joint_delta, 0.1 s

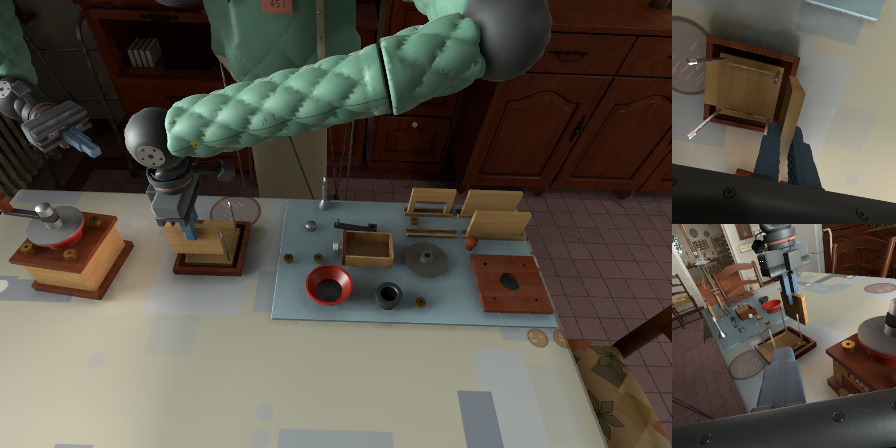R joints 81 131 -118 140 -5 32 59, 324 -470 184, 70 68 -22, 70 -72 0, 0. L joints 97 -2 -105 102 93 -73 -3, 545 -292 136, 0 0 -100, 96 -27 0, 9. Torso joints 647. Base. Camera 1078 -175 716, -63 19 -75, 26 97 3

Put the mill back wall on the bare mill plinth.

R500500500500500501500501 L483495482494480515503491 B500500500
